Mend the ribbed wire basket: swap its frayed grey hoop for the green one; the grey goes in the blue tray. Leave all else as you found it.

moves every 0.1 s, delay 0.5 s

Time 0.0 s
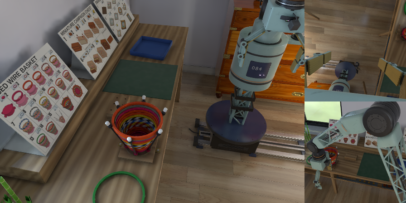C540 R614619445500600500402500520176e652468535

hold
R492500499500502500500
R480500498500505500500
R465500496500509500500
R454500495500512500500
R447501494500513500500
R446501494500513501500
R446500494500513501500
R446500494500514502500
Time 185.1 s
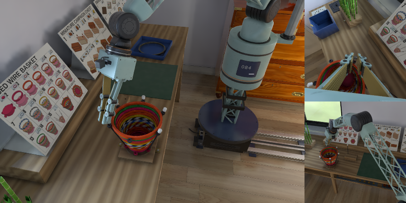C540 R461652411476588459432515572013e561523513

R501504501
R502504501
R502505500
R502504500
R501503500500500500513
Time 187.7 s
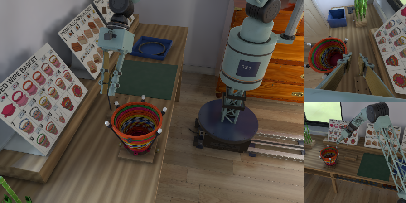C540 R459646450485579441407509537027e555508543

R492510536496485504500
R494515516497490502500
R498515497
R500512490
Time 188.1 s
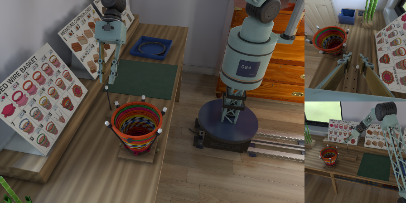C540 R454647470495574433401504512027e546511558

R500504495501500500500
hold
hold
R501507494
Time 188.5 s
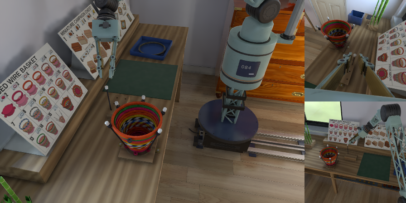C540 R452652478502570429400500497027e538518563

R501512488
R500515486
R500512489
R500507493
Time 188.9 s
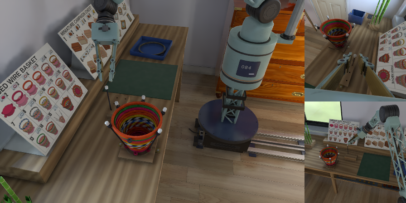C540 R452653477502571429400500497027e538519562

hold
hold
R500499501500500500473
hold
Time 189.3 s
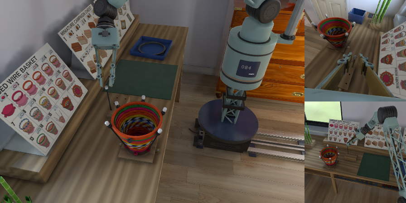C540 R452658472503571430400501497027e536523559

hold
hold
hold
hold
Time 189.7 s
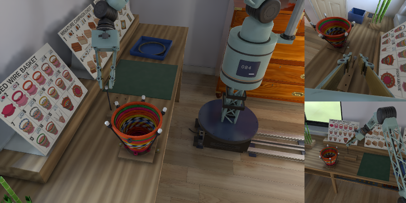C540 R452659471502571430400500497027e536523558

hold
hold
R502491500
R504482500
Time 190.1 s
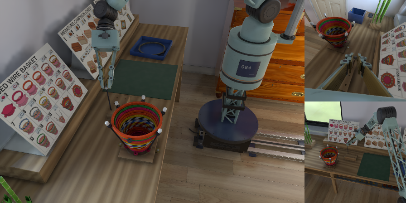C540 R452659471503571430400500497013e536523558

R504474500500500501500
R503474499
R501476499
R500479500
R499489500
hold
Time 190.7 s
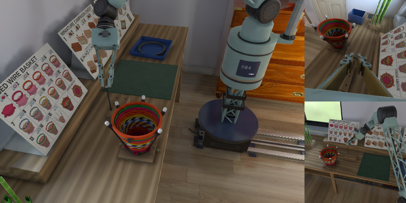C540 R453654471502571429400500497013e539519559

R500500500
hold
hold
hold
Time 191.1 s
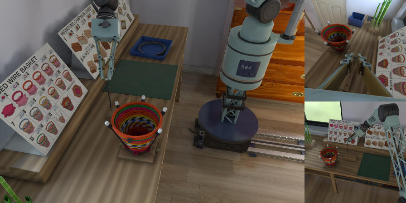C540 R454644471502571430400500497013e543514560

R500487499
R500472498
R502457496501500500500
R502452491502501500500
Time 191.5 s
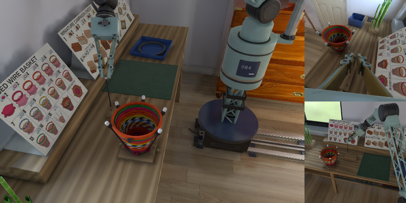C540 R453644471502571429400500497013e542514560

R504450484502502500500
R506452477502503500500
R509457468503504500500
R510464462504505500500
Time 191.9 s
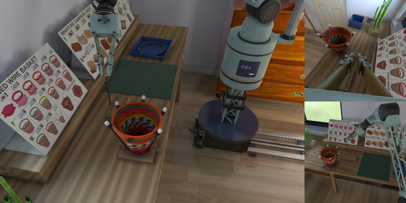C540 R454636471502571429400500497013e546510561

R512472456504506500500
R513479452504507501500
R514486449504507501500
R514492447504508501500
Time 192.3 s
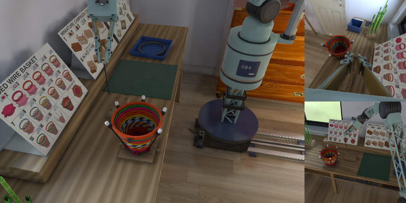C540 R456616463499573432400500501013e557501557

R514497447504508502500
R515498447505508502500
R515498447505508502500
R514499446505508501500
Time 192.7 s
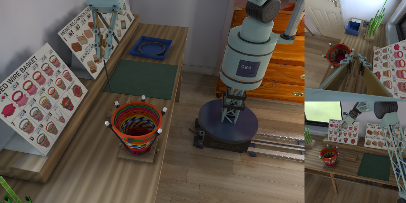C540 R461604444494578437400500509013e565498546

R514499446504507501500
R514499446504507501500
R515499447504508502500
R514499447504508502500
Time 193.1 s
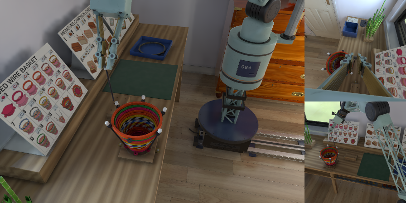C540 R467603422487583445402498520013e571500532

R515499447504508502500
R514501449504507501500
R512511460503506501500
R508520476502504501500
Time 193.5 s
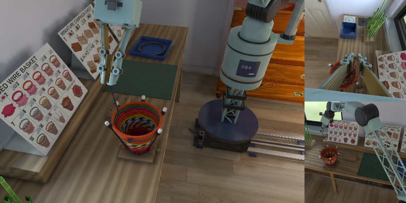C540 R473602400482587454405496530013e575509515

R505522492
R503519503
R501511506
hold
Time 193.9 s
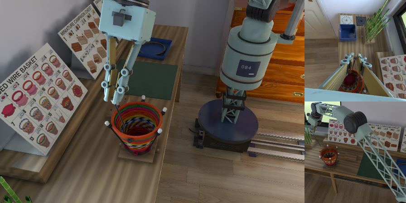C540 R480603377476590464409492541013e577523497

R500501501
hold
hold
hold
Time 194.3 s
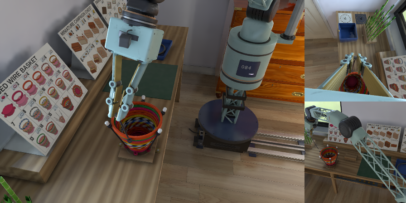C540 R482610375474590464410491542013e578523496

R500501501
R500503502
R499504502
R499505502
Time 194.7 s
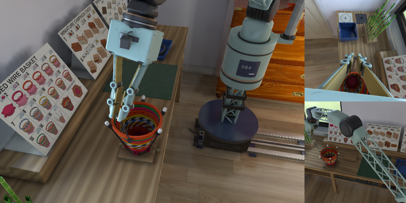C540 R482611375475590464410492542013e578523496

R500505502
R500505502
R500504502
R500505502
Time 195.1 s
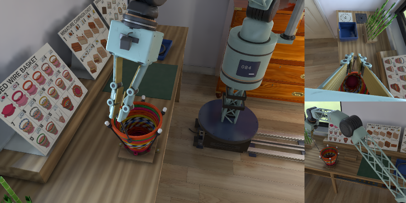C540 R482612376475590464410492542013e578523497

R501505502
R501504502
R501504502
R500505502
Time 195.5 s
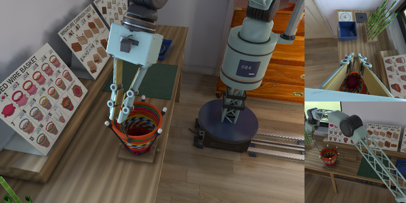C540 R482614377475590464410492542013e578523497

R500505502
R500505502
R501503501
hold
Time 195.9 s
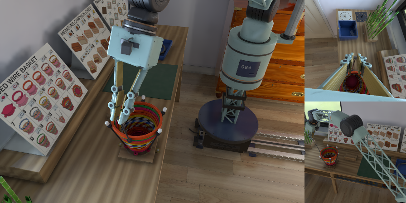C540 R482616378475590464410492542013e578522497

R500500500
hold
hold
R501508503
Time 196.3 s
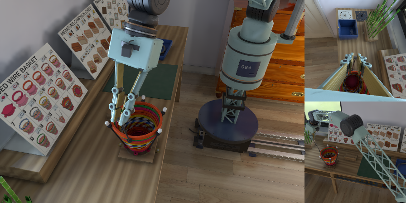C540 R482618378475590464410492542013e578522498

R502516505
R502521506
R502520507
R502520508
R502521508
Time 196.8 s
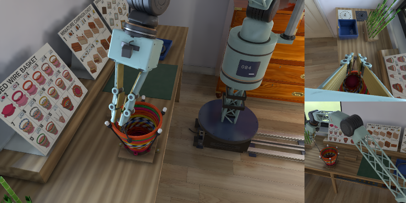C540 R482619379475590465410492542013e578522498

R502521507
R502521507
R502521508
R502520507500500501500
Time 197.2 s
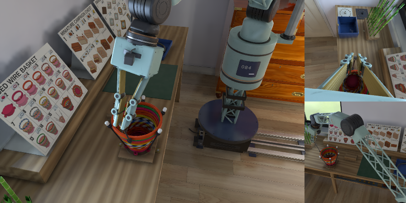C540 R483627381475590464410492542013e578521499

R502520507
R502520508
R502521508
R502521507
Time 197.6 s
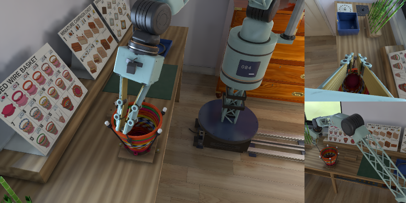C540 R484636384475590464410492542013e577521499

R502518506
R501514505
R501506503
hold
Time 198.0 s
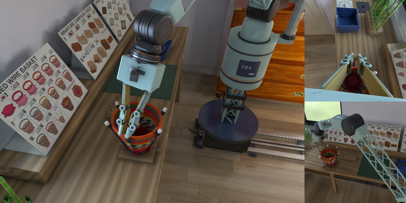C540 R484645387474590464410491542013e577521500

R500500500
hold
hold
R500501501
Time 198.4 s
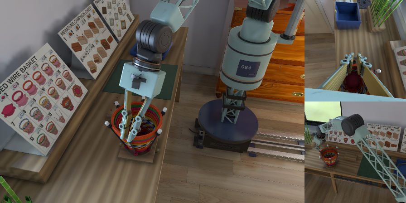C540 R485652390474590464410491542013e576522499

R500503502
R500505502
R501505502
R501504502
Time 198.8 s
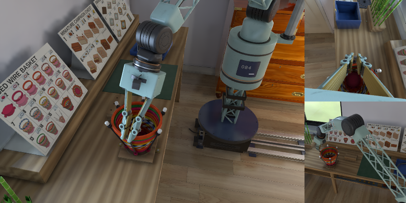C540 R485652390474590464410491542013e576522499

R501504502
R500504502
R500504501501500500513
R500502501
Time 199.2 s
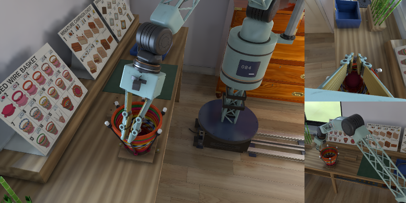C540 R485654391474590464410491542013e576522499

hold
hold
hold
hold
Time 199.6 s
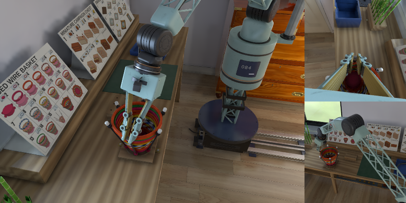C540 R485655391474590465410491542014e575522499

R503490504
R507478509500500500540
R511464515500500500540
R514460518500500499540
R517459521501500499540
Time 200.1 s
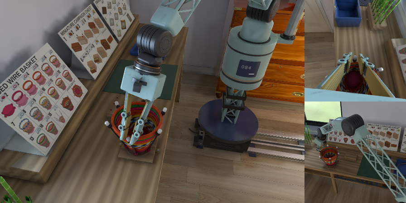C540 R485655391474590465410491542027e575523499

R519458523501500499540
R521460523501500499540
R520461524501500499540
R520461524501500499540
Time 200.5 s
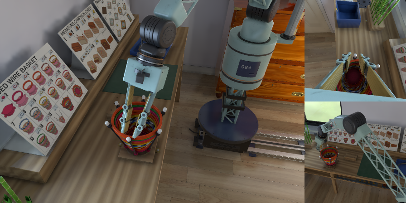C540 R490643397474589464410491542054e581512506

R519463522502500499540
R515471517502500498540
R510480511502500498536
R504492506
